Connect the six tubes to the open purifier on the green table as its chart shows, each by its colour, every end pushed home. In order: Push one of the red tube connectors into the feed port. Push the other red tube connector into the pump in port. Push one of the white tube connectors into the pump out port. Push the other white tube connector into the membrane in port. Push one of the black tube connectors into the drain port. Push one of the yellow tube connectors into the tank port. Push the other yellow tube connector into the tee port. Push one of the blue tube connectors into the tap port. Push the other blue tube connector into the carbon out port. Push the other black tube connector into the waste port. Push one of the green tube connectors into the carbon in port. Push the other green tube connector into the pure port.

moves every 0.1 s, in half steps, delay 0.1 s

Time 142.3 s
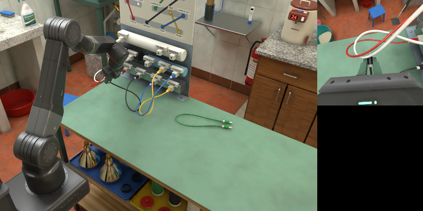C537 R439710586466588534570500571015e416606498

R548398456497542499500
R554398458497548499500
R559400460499556498500
R564408462499558498500
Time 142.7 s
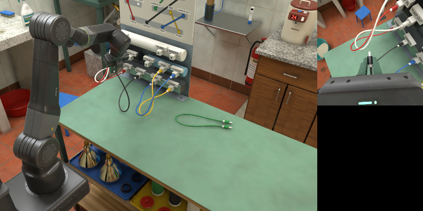C537 R449691577477588541588500548015e413599485

R570420466499558498500
R584442471500558500500
R598464474502560499500
R612486476504560498500
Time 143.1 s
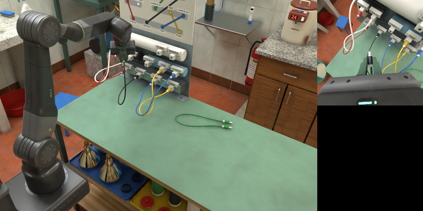C537 R465674570498588547600500505015e410594474

R620500479504558498500
R625512486504556498500
R620518494505552498500
R604520517503540497500
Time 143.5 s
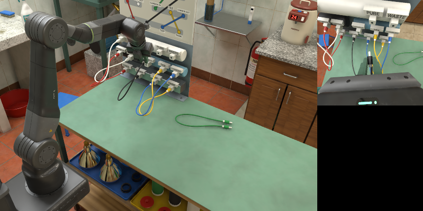C537 R491673566519587545592500461015e416596477

R583518538501526497500
R559516548501512497500
R539512544502504499500
R520506524
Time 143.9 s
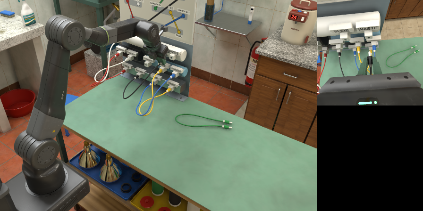C537 R511677574529586541582500442015e428605490

R505502506
hold
hold
hold
